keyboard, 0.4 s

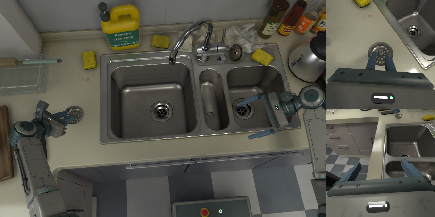R 288 836 291, -85 50 -18, -20 0 98, 110. L -365 928 340, 33 75 58, 87 0 -50, 22. Camera 1798, 0 93 37, 100 0 0

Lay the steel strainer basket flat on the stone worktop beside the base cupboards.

L> a14 r53 s24 z40
